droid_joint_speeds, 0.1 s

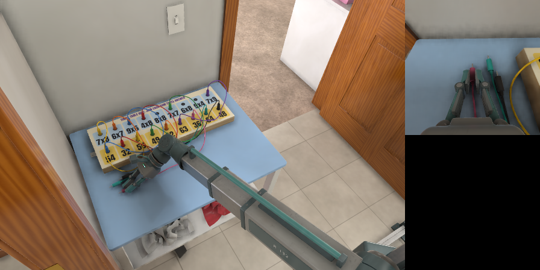R joints 36 77 122 122 57 -74 86, 741 -278 19, 60 56 -57, 68 -73 0, 12. Torso joints 574. Base. Camera 378 222 1030, 11 -62 -78, -98 -20 2

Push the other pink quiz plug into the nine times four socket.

[-0.02, 0.20, -0.017, -0.017, -0.18, -0.04, 0.22, 1.00, 0.000, 0.000, 0.000, 0.00]
